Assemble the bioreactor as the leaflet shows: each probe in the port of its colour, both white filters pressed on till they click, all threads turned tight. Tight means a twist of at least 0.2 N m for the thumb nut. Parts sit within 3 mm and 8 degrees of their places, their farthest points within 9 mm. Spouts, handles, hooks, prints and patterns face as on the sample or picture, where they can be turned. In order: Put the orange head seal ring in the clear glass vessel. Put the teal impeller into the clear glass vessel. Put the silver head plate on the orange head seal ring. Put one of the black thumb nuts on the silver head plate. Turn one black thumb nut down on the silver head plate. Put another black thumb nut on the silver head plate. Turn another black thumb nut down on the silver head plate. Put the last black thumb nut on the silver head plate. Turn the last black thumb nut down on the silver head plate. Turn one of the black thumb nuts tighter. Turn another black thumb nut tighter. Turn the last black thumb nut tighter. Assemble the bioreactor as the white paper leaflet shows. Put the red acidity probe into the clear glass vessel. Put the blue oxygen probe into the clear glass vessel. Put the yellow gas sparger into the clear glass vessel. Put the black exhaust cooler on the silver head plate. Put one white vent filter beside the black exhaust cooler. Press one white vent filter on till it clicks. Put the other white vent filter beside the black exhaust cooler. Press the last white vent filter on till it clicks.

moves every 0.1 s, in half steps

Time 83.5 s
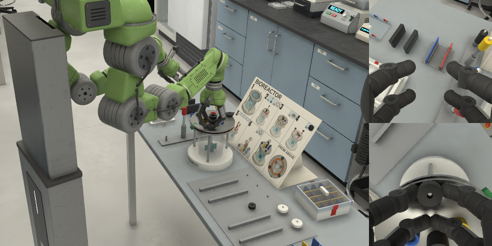C529 R527709627501600500408501540020t518482646i518518646m482506642r482494642e480657566 L495695693543575550576500435032t518524647i518476647m482475647r482524647e407675624

R512500489500616500500
R510500489500616500500e503498497
R507500486501616498500e500502494
R505500485501616498500e499506491
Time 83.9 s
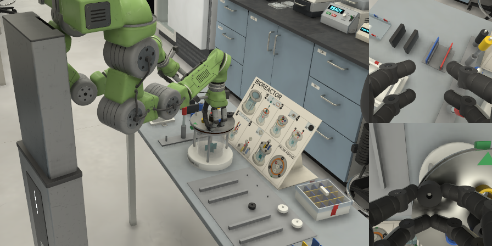C529 R529709625501600499469501595020t518481646i518518646m482506642r482494642e481656565 L495695693543576550576500435032t518524647i518476647m482475647r482524647e407675624

R501500484500616500500t500514494e497504490
R498502482500616500500e495506490
R495502484501616498500e493508489
R493500485501616498500e491506489
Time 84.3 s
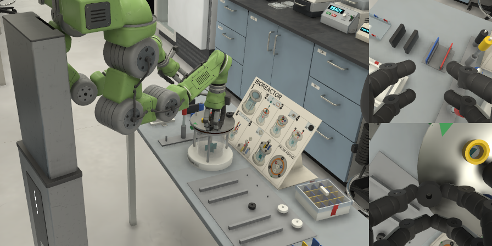C529 R529710622500600500550500586020t518481646i518517646m482506642r482494642e479657563 L495695693543576550576500435032t518524647i518476647m482475647r482524647e407676624

R488500485500616500500e493506491
R487502489500616500500e493506491
R486502493500616500500e492508493
R483500494500616500500e493508496 Le498492499
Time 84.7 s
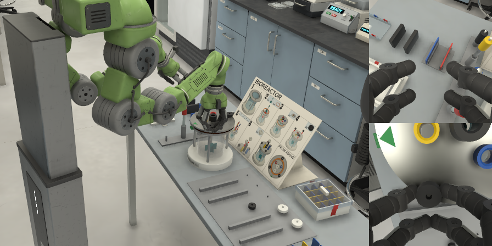C529 R526710620500600500598500519020t518481646i518517646m482506642r482494642e478658561 L495695693543575550576500435032t518524647i518476647m482475647r482524647e407676624

R482500498500616500500e493508496
R482502502500616500500e494504498
R484502505500612500500e496502501
R488500504500592500500e497498501
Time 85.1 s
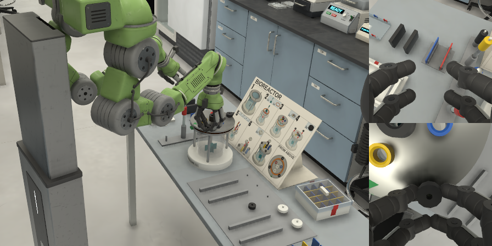C529 R523710620500600500580500440020t518481646i518517646m482506642r482494642e476659560 L495695693543575550576500435032t518524647i518476647m482475647r482524647e407675624

R490500503500566500500
R495500502499536502500
Rt501513495i499483493m500494497r500506497
Rt501515494i499481492m500493496r500508496
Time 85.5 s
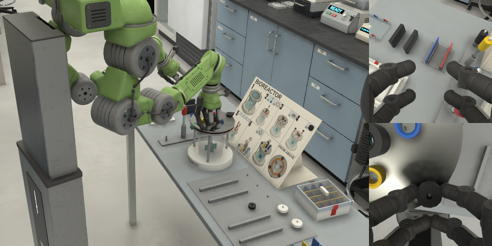C529 R522710621499600500558501418020t518481646i518517646m482506642r482494642e476658561 L495695693543575550576500435032t518524647i518476647m482475647r482524647e407675624

Ri499481492
Rt500511496i499485494m500494497r500506497
R498498499500496500500t500504499i500495498m500498499r500502499
R499494497500490500500t500499500i500501500m500501500r500499500
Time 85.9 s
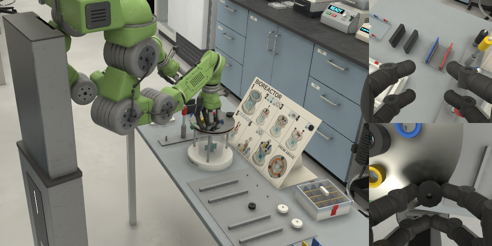C529 R522709621499600500559500419021t519481646i518518646m482506642r482494642e476658561 L495695693543575550576500435032t518524647i518476647m482475647r482524647e407675624

R503492499500472500500t500498500m500501500r500499500
R507494498500452500500t500498500i500501500m500502500r500498500
R510496497500424500500t500498500i500502500m500502500r500497500
R510498495500398500500t500497500i500503500m500504501r500496501
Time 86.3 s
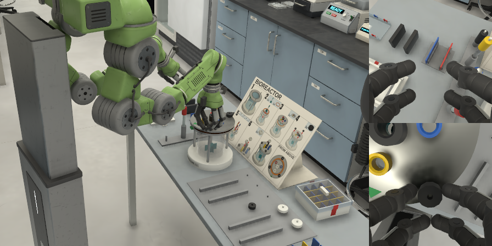C529 R524709621499600499583500444026t519478646i518520647m482508643r482491642e477659561 L495695693543575550576500435032t518524647i518476647m482475647r482524647e407675624

R510498495502388501500t500499500i500503500m500505501r500495501e509524505 Le500498500
R510500495500386500500m500510502r500490502
R511498498500384500500m500511503r500490503
R512498502500384500500t500500501r500491503
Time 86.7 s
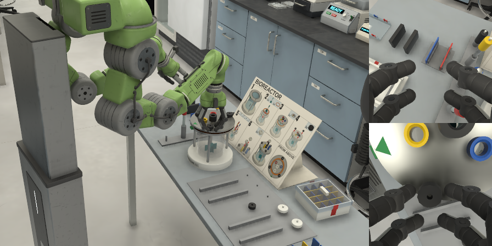C529 R526708620500600499597501523030t519477646i518523647m482517645r482483645e479663563 L495695693543575550576500435032t518524647i518476647m482475647r482524647e407674624

R511500506500384500500m500506502
R508500507500386500500t500499500r500497501
R506498508500386500500
R503498510500384500500
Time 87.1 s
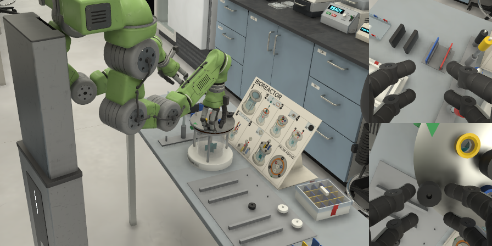C529 R528709622500600499548501588031t519477647i518523647m482523647r482477647e481666565 L495695693543575550576500435032t518524647i518476647m482475647r482524647e407674624

R501498511500384500500m500501500r500499500e505504510
R499500510500386500500e504496508
R496500511500384500500
R494500511500384500500
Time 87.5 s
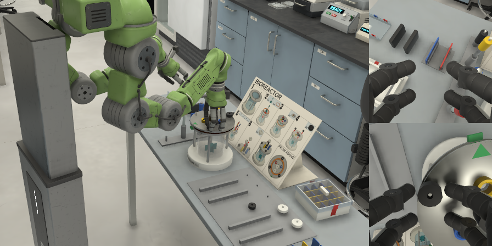C529 R528709624501600500466501594031t519476647i518523647m482523647r482477647e481667567 L495695693543575550576500435032t518524647i518476647m482475647r482524647e406674624

R493498508500386500500e502504505
R489498507500386500500e497496501 Le504508501
R487498506500384500500e496496501
R485500501500384500500e496502499
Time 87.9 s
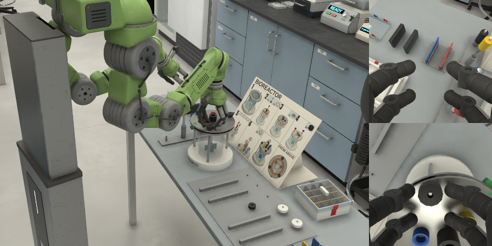C529 R527709627501600500407501537031t519476646i518523647m482524647r482477647e481668567 L495695693543575550576500435032t518524647i518476647m482475647r482524647e407675624

R485498499500384500500e495500496
R487498495500384500500e497500497
R487498494500384500500e495500496
R488500492500386500500e496502494
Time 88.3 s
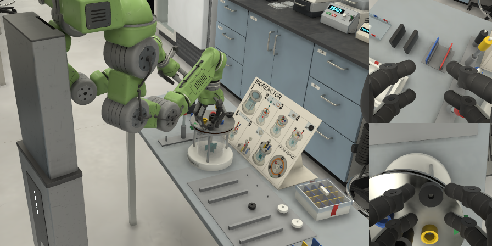C529 R524708626500600501411501455031t519476646i518523647m482524647r482477647e480668566 L495695693543575550576500435032t518524647i518476647m482475647r482524647e407675624

R489500490500386500500e496500492
R491500489500384500500e494496492 Le500500500
R491498489500384500500
R492500487500390500500
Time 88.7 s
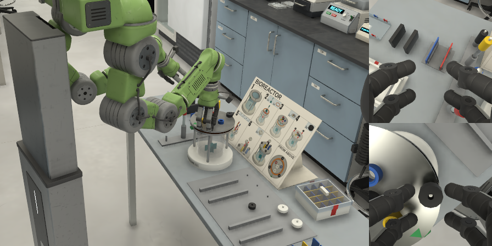C529 R522709624500600500474500403031t519476646i518523647m482524647r482477647e478668564 L495695693543575550576500435032t518524647i518476647m482475647r482524647e407675624

R494500487500410500500
R493502489500434500500
R494502494500464500500
R497500497
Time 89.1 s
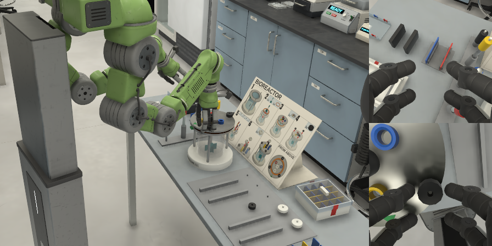C529 R521709622500600501524501403031t519476646i518523647m482524647r482477647e477671563 L495695693543575550576500435032t518524647i518476647m482475647r482524647e407675624

hold
hold
R498498499500504500500t500505500i500495500m500495500r500505500
R498498499500506500500
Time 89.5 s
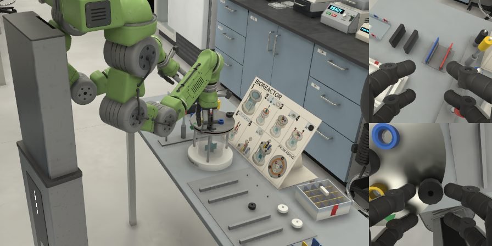C529 R521709622500600500522500403026t519479647i518521647m482522647r482479647e477671563 L495695693543575550576500435032t518524647i518476647m482475647r482524647e407675624

R498500499500514500500t500505500i500495500m500495500r500505500
R499500502500526500500t500501500i500498500m500499500r500501500
R500498506500550500500t500505498i500491497m500493498r500507498
R499498510500572500500t500511496i500484494m500486495r500514495
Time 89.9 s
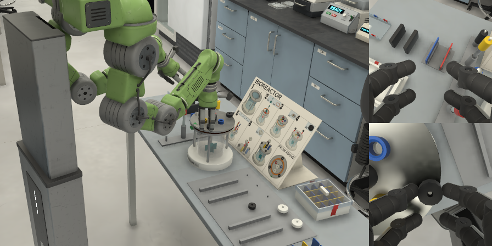C529 R521709623500600500496500400023t519481646i518520647m482516646r482484646e478669564 L495695693543575550576500435032t518524647i518476647m482475647r482524647e407675624

R500500513500594500500t500514494i500479491m500482492r500518492
R503498516500612500500m500487494r500513494
R507498515501620498500t500514495i500478492m500492497r500508497
R510498514501620498500
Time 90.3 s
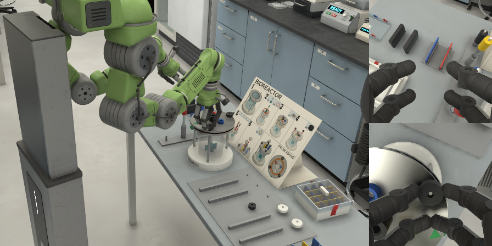C529 R523709626500600500425500434021t519482646i518519647m482506642r482494642e478665565 L495695693543575550576500435032t518524647i518476647m482475647r482524647e407675624

R511498510503620499500
R514498507503620499500i500478491
R516498503500620500500
R517498500500620500500e509486505
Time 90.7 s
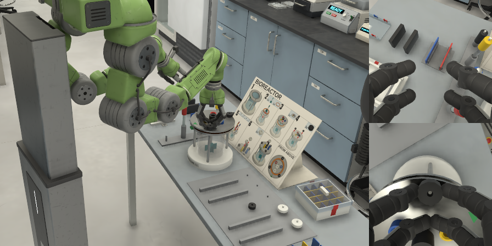C529 R526709627500600500401500516021t519482646i518519647m482506642r482494642e480660567 L495695693543575550576500435032t518524647i518476647m482475647r482524647e407675624

R516498495501620498500
R515498493501622498500
R513498487500622500500
R510498484500620500500
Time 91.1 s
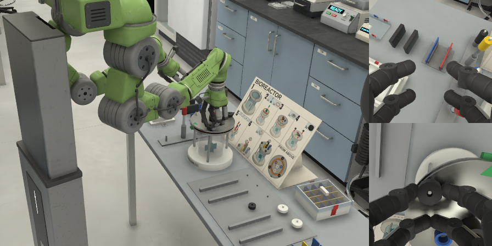C529 R529709625500600499449500586021t519482646i518518646m482506642r482494642e481656566 L495695693543575550576500435032t518524647i518476647m482475647r482524647e407675624

R508498484501622498500e499496491
R504498482501622498500e497508490
R498498480501620498500e495514490 Le502502501
R496498482500620500500e495510490
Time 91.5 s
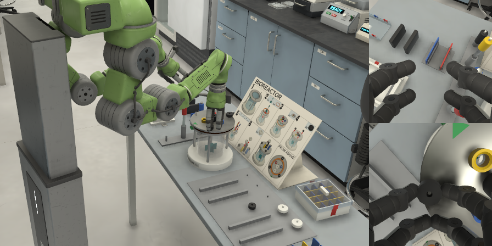C529 R529709622501600499534500594021t519481647i518518646m482506642r482494642e480657564 L495695693543575550576500435032t518524647i518476647m482475647r482524647e407676624

R491500482500620500500e493504489
R489500483500622500500e490504486
R486498487500622500500e491510490 Le500498500
R482498490500622500500e491512490 Le500496500
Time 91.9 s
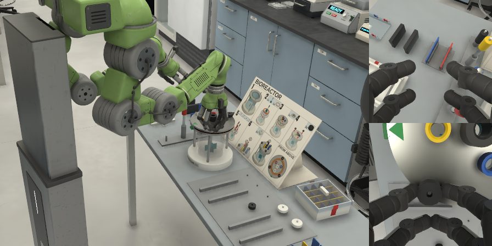C529 R527709619500600499594501534021t519481647i518518646m482506642r482494642e478658562 L495695693543576550576500435032t518524647i518476647m482475647r482524647e407675624

R481500493500622500500e490506492
R481500500500620500500e491502495
R480500502500620500500e494502498
R482498504500618500500e496500501
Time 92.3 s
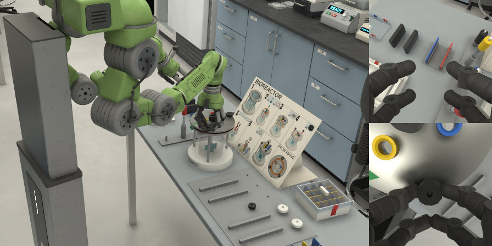C529 R523709620499600500586501449021t519482646i518518646m482506642r482494642e476659560 L495695693543575550576500435032t518524647i518476647m482475647r482524647e407675624

R487498506500594500500e497502501
R492500506500566500500e499498504
R493498502500536500500e499496502
R496498501t500513495i500483494m500496498r500504498
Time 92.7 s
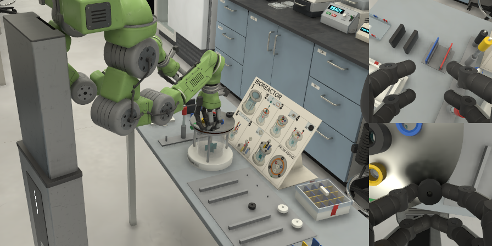C529 R522709621499600500558501419021t519481647i518518646m482506642r482494642e476659560 L495695693543575550576500435032t518524647i518476647m482475647r482524647e407674624

Rt500511496i500486495m500499499r500502499
Rt500512496i500483494m500497499r500504499
Rt500508498i500489497m500499500r500501500
R498500499500496500500t500503499i500496499m500499500
R501498498500490500500t500499500i500500499m500500499r500499500
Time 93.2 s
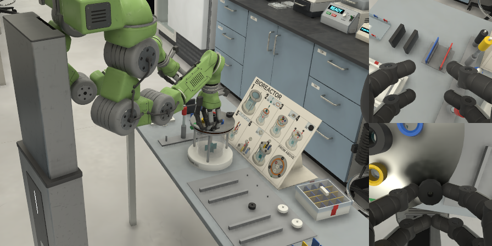C529 R522709621499600500560501420022t519481647i518520647m482507643r482493643e476659560 L495695693543575550576500435032t518524647i518476647m482475647r482524647e407674624

R504498499500474500500t500498500i500501500m500501500
R509496499500452500500t500498500i500501500m500502500r500498500
R511496498500422500500t500498500i500502500m500502500r500497500
R510498495500398500500t500496500i500504500m500507501r500492501
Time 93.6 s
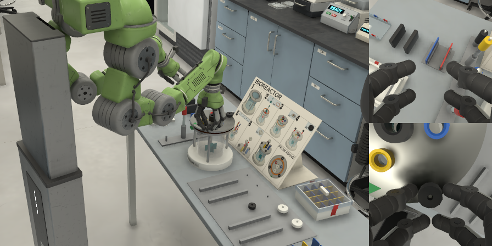C529 R524709621499600500588501453027t519479647i518522647m482509643r482491643e477660561 L495695693543575550576500435032t518524647i518476647m482475647r482524647e407674624

R510498495500388500500t500498499i500503499m500511502r500489502
R512500496500386500500t500499500m500511503r500489503
R511500498500384500500m500508503r500492502
R510500501500384500500m500505501r500495501
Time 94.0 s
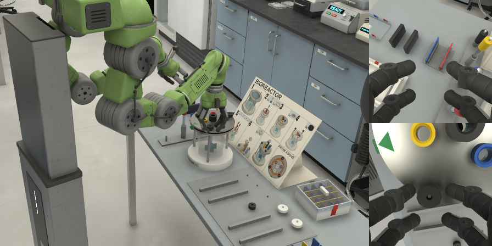C529 R526709620500600499594501534031t519477647i518524646m482521646r482479646e479663563 L495695693543575550576500435032t518524647i518476647m482475647r482524647e407674624

R509498505502384501500m500503501r500497501
R508498507502384501500
R506498508500386500500
R503498510500386500500m500501500
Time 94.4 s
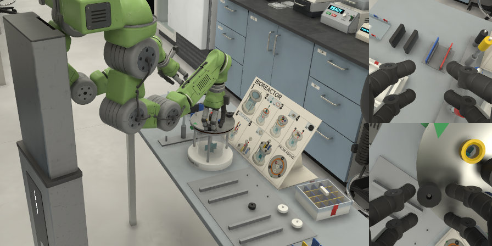C529 R528709622500600499538501593031t519477647i518524646m482523647r482477647e481666565 L495695693543575550576500435032t518524647i518476647m482475647r482524647e407674624

R501498511500384500500
R501500511500384500500e505506510
R496500511500386500500e502500507
R492498510500386500500i500499500e498498506
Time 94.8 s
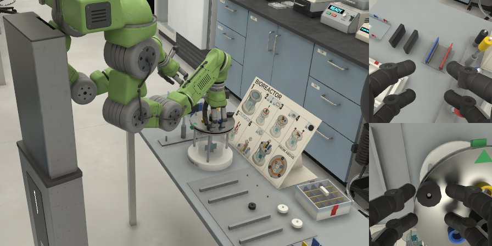C529 R528709625500600500456500590031t519477647i518524646m482524646r482477647e482667567 L495695693543575550576500435032t518524647i518476647m482475647r482524647e407674624

R491498508500384500500e497502503
R491498508500384500500e497502503
R488500504500386500500e496500501
R487498502500384500500e494500498
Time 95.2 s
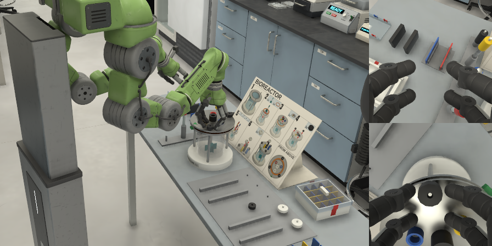C529 R526709627501600500404501527030t519477647i518523646m482524646r482477647e481668568 L495695693543575550576500435032t518524647i518476647m482475647r482524647e407674624

R485498499500384500500e492504497
R486500497500384500500e495502496
R487500494500386500500e494500494
R488498492500386500500e496500494
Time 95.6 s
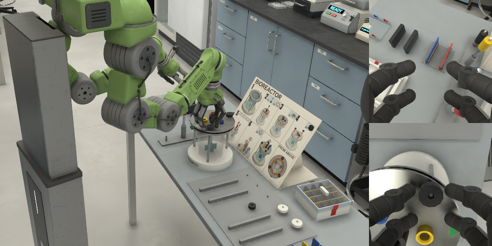C529 R524709626500600500416501446030t519477647i518523646m482524646r482477647e480668566 L495695693543576550576500435032t518524647i518476647m482475647r482524647e407674624

R489500490500384500500e496502492
R491498489500384500500e498502493
R494498487499384502500e496506494
R494500487499390502500
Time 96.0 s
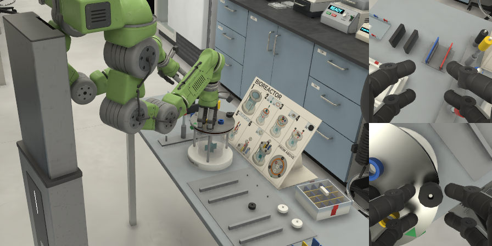C529 R522709624499600500484500401030t519477647i518523646m482524646r482477647e478669565 L495695693543575550576500435032t518524647i518476647m482475647r482524647e407674624

R493502489500410500500
R493502489500434500500
R494502492500464500500
R495500496
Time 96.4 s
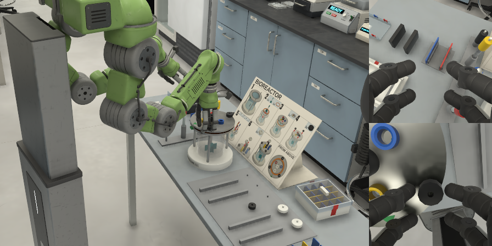C529 R521709622499600500524500403030t519477647i518523646m482524646r482477647e478671564 L495695693543575550576500435032t518524647i518476647m482475647r482524647e407674624

hold
hold
R501498498500504500500t500503500i500498501m500498500r500503500
R500498500500506500500t500506500i500496501m500495500r500505500
R497498501500514500500i500496500r500505500
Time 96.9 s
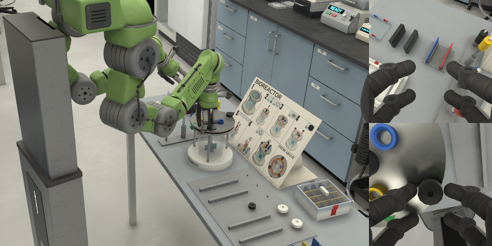C529 R521709623499600500522500402026t519480647i518522647m482522646r482479647e478671564 L495695693543575550576500435032t518524647i518476647m482475647r482524647e407674624

R497500503500526500500t500504500i500494500m500495500r500505500
R498500506500550500500t500502499i500497499m500499500r500501500
R499500508500572500500t500507497i500490496m500493497r500508497
R502498513501594498500t500512495i500483493m500486494r500514494
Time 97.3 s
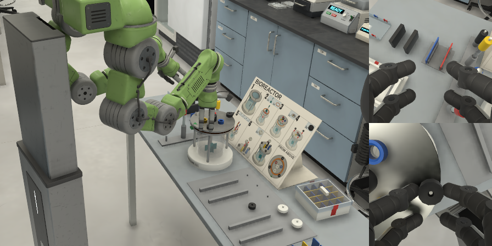C529 R521709624499600500488500401022t519481647i518520647m482517646r482484646e478669564 L495695693543575550576500435032t518524647i518476647m482475647r482524647e407674624

R504498514501612498500t500515494i500479492m500483493r500518492
R508498513501620498500i500480492r500512495
R511498512502620501500t500515494i500479492
R514498509502620501500e509482510
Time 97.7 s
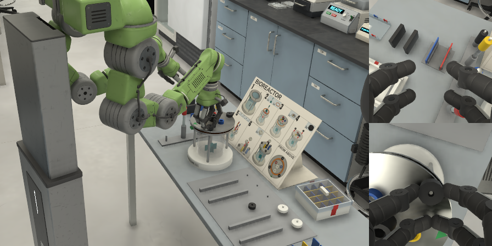C529 R523710627500600500418500443021t519483646i518519646m482507642r482495642e479664566 L495695693543575550576500435032t518524647i518476647m482475647r482524647e407674624

R515498505501620498500m500494498e512486508
R516498501499620497500 Le504506501
R515498499500620500500 L498500499
R515498494500622500500
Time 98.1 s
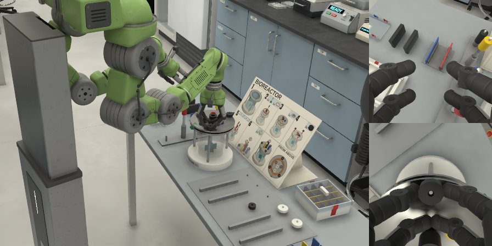C529 R527710628500600500404500526020t519483646i518519646m482507642r482495642e481661567 L495695693543575550576500435032t518524647i518476647m482475647r482524647e407675624

R513498492501622498500
R510498489501620498500
R507498486500620500500
R506498483500622500500e499490491
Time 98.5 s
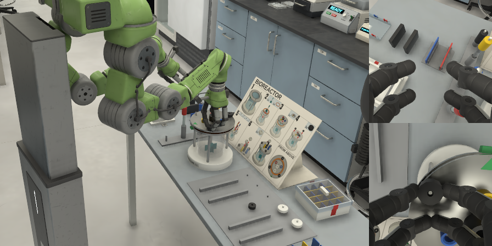C529 R529710625500600499459501591020t519482647i518519646m482507642r482495642e481656566 L495695693543575550576500435032t518524647i518476647m482475647r482524647e407675624

R501498484501622498500e497500490
R498498482501620498500e495504490
R493498483500620500500e493506489
R491498484500622500500e493512489 Le502500501
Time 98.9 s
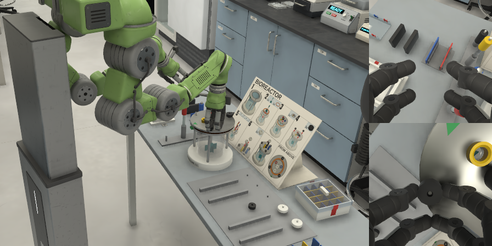C529 R529710621500600499544501590020t519482647i518518646m482507642r482495642e480657563 L495695693543575550576500435032t518524647i518476647m482475647r482524647e407675624

R487498487500622500500e491510489
R484498490500620500500e491506490
R484498492500620500500e491508490 Le500498500
R482498496501622498500e490506492
